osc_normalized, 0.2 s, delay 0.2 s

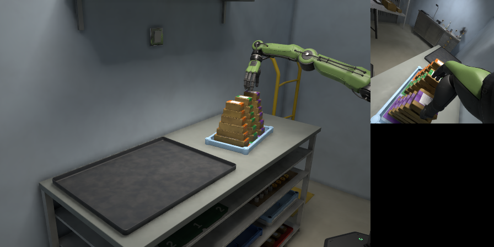R 407 -628 1032, -1 5 -100, 75 66 3, 89, tips 14 -5 124, 21 98 126, 4 98 126, -12 99 122. Base. Camera 1316 891 1438, -30 -89 -34, -95 32 2

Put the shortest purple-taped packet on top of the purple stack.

[0.027, 0.232, 0.087, 0.101, 0.044, 0.162, -0.88, 0.000, 0.000, 0.000, 0.000, 0.000, 0.000, 0.000, 0.000, 0.000, 0.000, 0.000, 0.000, 0.000, 0.000, 0.000]
